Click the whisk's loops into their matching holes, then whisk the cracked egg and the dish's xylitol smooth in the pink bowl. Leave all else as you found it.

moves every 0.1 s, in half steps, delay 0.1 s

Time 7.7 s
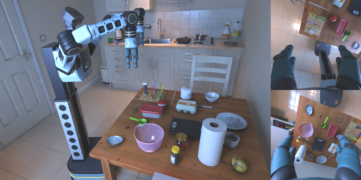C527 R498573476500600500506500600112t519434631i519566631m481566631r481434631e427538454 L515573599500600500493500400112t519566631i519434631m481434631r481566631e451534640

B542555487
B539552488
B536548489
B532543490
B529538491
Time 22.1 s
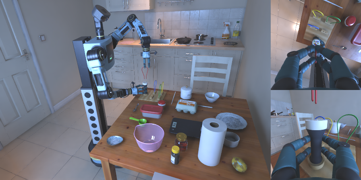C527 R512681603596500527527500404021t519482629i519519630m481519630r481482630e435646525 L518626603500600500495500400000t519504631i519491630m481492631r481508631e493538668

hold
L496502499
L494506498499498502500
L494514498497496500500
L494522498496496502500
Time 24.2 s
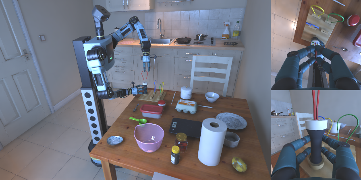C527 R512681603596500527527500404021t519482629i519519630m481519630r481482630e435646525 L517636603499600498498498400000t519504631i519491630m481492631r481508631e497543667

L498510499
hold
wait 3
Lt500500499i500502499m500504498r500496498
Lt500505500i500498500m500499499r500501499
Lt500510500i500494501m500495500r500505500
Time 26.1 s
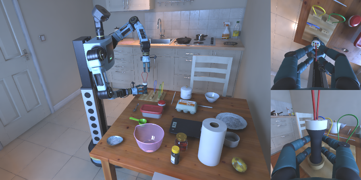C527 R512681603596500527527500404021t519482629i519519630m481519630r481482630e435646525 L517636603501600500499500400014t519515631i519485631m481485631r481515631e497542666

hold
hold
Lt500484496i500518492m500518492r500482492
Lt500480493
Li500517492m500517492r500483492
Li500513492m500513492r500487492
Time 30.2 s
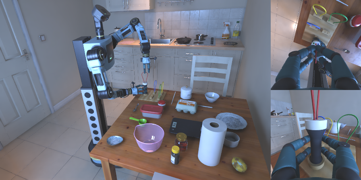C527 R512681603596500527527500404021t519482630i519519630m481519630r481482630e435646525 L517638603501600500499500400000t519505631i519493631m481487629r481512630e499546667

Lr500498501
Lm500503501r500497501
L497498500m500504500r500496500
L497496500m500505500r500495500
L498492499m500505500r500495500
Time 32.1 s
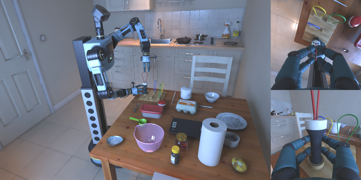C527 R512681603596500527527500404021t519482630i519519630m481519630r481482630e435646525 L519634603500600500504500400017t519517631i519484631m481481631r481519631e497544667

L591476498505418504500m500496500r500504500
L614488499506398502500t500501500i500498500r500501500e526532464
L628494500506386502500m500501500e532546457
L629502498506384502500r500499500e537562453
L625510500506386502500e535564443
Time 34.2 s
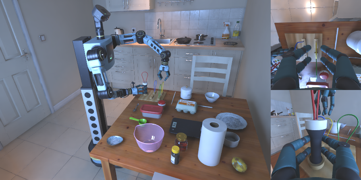C527 R512681603596500527527500404021t519482630i519519630m481519630r481482630e435646525 L554659603493600503591507460017t519517631i519483631m481482631r481518631e509572651

L497526500t500495500i500505500m500504500r500496500
L497528500498498499500t500495500i500505500m500504500r500496500e503526500
L497524500t500495500i500505500m500504500r500496500e502526504
L497516500t500495500i500505500m500504500r500496500e501520506
Lt500495500i500505500m500504500r500496500e500512503
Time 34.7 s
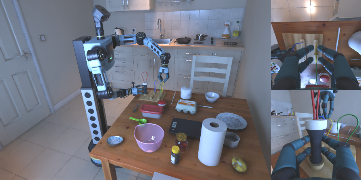C527 R512681603596500527527500404021t519482630i519519630m481519630r481482630e435646525 L554664603494600502592507461003t519509631i519490631m481487631r481513631e509576651

Lt500495500i500505500m500504500r500496500
Rt500528486 Lt500496500i500505500m500504500r500496500
Li500504500m500504500r500496500
Lm500504500r500496500
L497496500i500503499m500501500r500499500
L500490500t500496498i500507497m500504498r500496498
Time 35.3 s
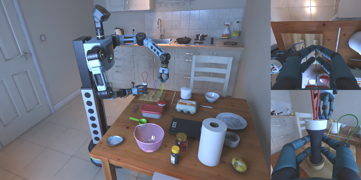C527 R512681603596500527527500404021t519482630i519519630m481519630r481482630e435646525 L554664603494600502592507461000t519506632i519493632m481491631r481509631e509577651

L500478500
L500460500t500495498i500508497m500505498r500495498
L498432499i500507497
L498402499
L498372499
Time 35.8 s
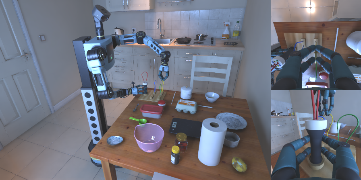C527 R512681603596500527527500404021t519482630i519519630m481519630r481482630e435646525 L555653603494600502592506461000t519506631i519493632m481492631r481508631e509572653

L497350500t500496498
L490342502500498500500i500506497
L480344502500494500500
L455360505501484498500
L428378507500474497500t500497498
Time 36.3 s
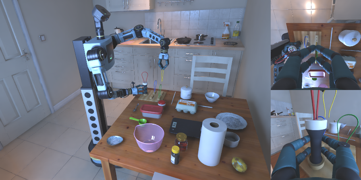C527 R512681603596500527527500404021t519482630i519519630m481519630r481482630e435646525 L551624603495600502594505465000t519505631i519493632m481492631r481508631e505557659

L403396512501464496500i500506497e455420559
L388408512499458494500e448422566
L376418514499458494500i500505497e444428563
L372428513498458496500t500497499e441438561
L371446514498466499500i500505498e445450556
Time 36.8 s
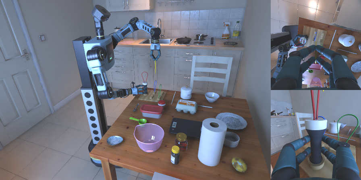C527 R512681603596500527527500404021t519482630i519519630m481519630r481482630e435646525 L532609605500600500599500488000t519506631i519493631m481492631r481508631e495542671

L373464514500476500500i500505498
L393480512
L418492509t500498499
L449498506
L473500502500498503500
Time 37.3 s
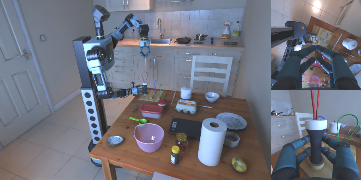C527 R512681603596500527527500404021t519482630i519519630m481519630r481482630e435646525 L513604608501600500600499498000t519506631i519493631m481492631r481508631e488537679

Li500504498
hold
hold
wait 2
L497504500
L500512500500502500500
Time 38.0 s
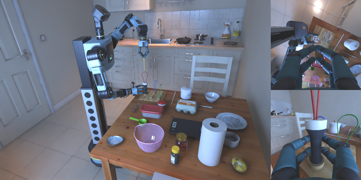C527 R512681603596500527527500404021t519482630i519519630m481519630r481482630e435646525 L512604608500600500600500499000t519506631i519493631m481492631r481508631e488537679

L500530500
L500548500
L500570500
L498584499t500498499
L498592499
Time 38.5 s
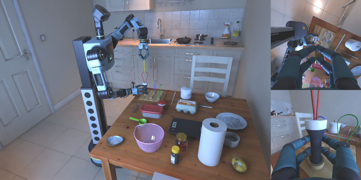C527 R512681603596500527527500404021t519482630i519519630m481519630r481482630e435646525 L513614608500600500600500498000t519506631i519493631m481492631r481508631e491540678

L497592500e525524484
L497582500499500502500e521520483
L497568500e517518485
L497548500e513514490
L497532500e509510492
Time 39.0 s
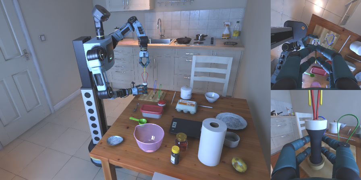C527 R512681603596500527527500404021t519482630i519519630m481519630r481482630e435646525 L513629608499600500600501498000t519506631i519493631m481492631r481508631e495544675

Le507506495
hold
hold
L498500499t500499499i500503498
hold
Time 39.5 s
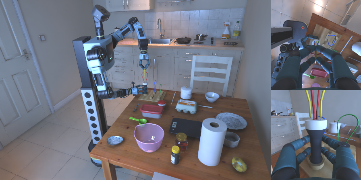C527 R512681603596500527527500404021t519482630i519519630m481519630r481482630e435646525 L513632608499600500600501498000t519506631i519493631m481492631r481508631e495545675

hold
Lt500498499
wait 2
L498500499501502498500
L498502499
L498506499
L498510499
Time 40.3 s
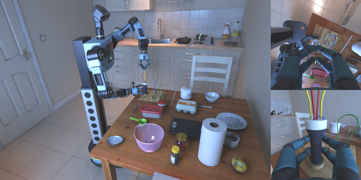C527 R512681603596500527527500404021t519482630i519519630m481519630r481482630e435646525 L513632608500600500600500497000t519506630i519493630m481492631r481508631e496544674

L497514500
L497516500
L497516500
L498512499
L498508499
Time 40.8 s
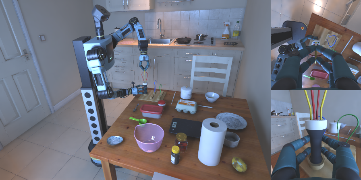C527 R512681603596500527527500404021t519482630i519519630m481519630r481482630e435646525 L513635608499600500600501497000t519506630i519493630m481492631r481508631e496546674

hold
hold
hold
hold
Lt500501500i500500499m500502499r500498499
Lt500507501i500493501m500497500r500503500
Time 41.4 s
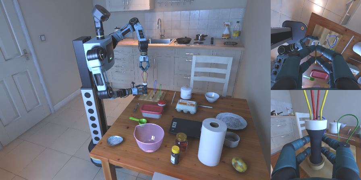C527 R512681603596500527527500404021t519482630i519519630m481519630r481482630e435646525 L513636608500600500600500497000t519507630i519493630m481492631r481508631e497546674

Lt500511501i500489501m500494500r500506500
Lm500494500r500506500
Lt500505500i500495500
Lt500501500
Lt500499500
L498498499i500501500
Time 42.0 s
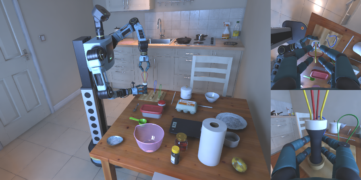C527 R512681603596500527527500404021t519482630i519519630m481519630r481482630e435646525 L513636608500600500600500497017t519516631i519483631m481485631r481515631e497546674

L497492500
L497486500
hold
Lt500499500i500501500
L498496499
hold
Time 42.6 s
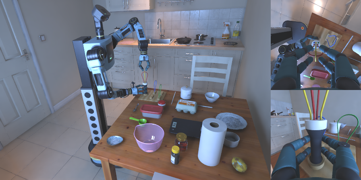C527 R512681603596500527527500404021t519482630i519519630m481519630r481482630e435646525 L513634608500600500600500497015t519516631i519485631m481485631r481515631e496545674

hold
hold
Lt500484495i500518492m500518492r500482492
Lt500480493
Li500518492m500517492r500483492
Li500513492m500513492r500487492
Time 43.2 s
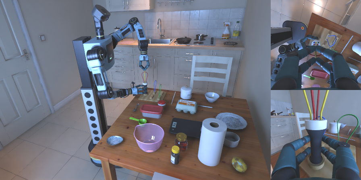C527 R512681603596500527527500404021t519482630i519519630m481519630r481482630e435646525 L513634608500600500600500497000t519504628i519493627m481495627r481505627e496545674

hold
hold
Li500514492m500513492r500487492
hold
Li500514492m500513492r500487492
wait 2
L497502500
L497506500
L497510500
L498514499
L498514499
L498516499
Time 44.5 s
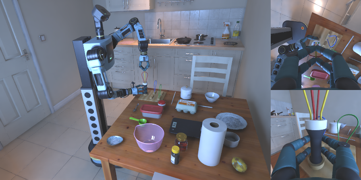C527 R512681603596500527527500404021t519482630i519519630m481519630r481482630e435646525 L513636608500600500600500497000t519504628i519493627m481496626r481504626e497546674

L497516500
L497520500
L499524502
L499526502
R500500500 L500498500500500500500m500512494r500488494
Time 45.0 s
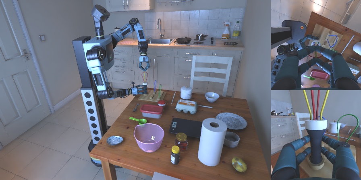C527 R512681603596500527527500404021t519482630i519519630m481519630r481482630e435646525 L513637607500600499600500497000t519504628i519493627m481496624r481504624e497547674

hold
hold
hold
Lm500512494
hold
L496502502503498500500t500501503i500497504m500492506r500513506
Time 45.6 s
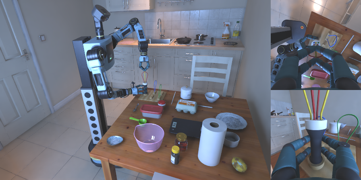C527 R512681603596500527527500404021t519482630i519519630m481519630r481482630e435646525 L513636608500600499600500497000t519504629i519493627m481496625r481505625e497546674

Lt500502503i500496504
L496502502504498501500t500501502i500497503r500513505
Lt500499500i500502501m500491503
Lm500495501
Li500504500
